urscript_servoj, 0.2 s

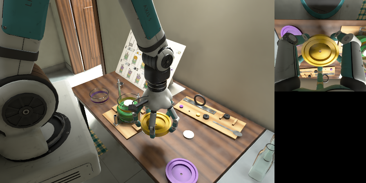R joints -10 18 138 0 24 -38, 405 61 896, 0 0 -100, 66 75 0, 103, tips 0 -59 147, 56 -19 147, 35 48 146, -36 48 147, -56 -19 146. Torso joints 708. Base. Camera 132 -368 1384, 35 74 -57, 89 -45 -3
servoj([-0.1741, 0.3087, 2.4031, -0.0046, 0.4250, -0.6681])
rq_move(89)
set_thumb([0.000, -0.059, 0.147])
set_index([0.056, -0.019, 0.147])
set_middle([0.035, 0.048, 0.146])
set_ring([-0.036, 0.048, 0.147])
set_little([-0.056, -0.019, 0.146])
set_torso([0.708])
set_base([0.000, 0.000, 0.0000])

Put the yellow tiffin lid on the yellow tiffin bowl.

servoj([-0.1935, 0.1708, 2.3987, -0.0032, 0.5716, -0.6500])
rq_move(113)
set_thumb([0.000, -0.046, 0.146])
set_index([0.032, -0.010, 0.143])
set_middle([0.020, 0.028, 0.143])
set_ring([-0.020, 0.028, 0.143])
set_little([-0.031, -0.010, 0.143])
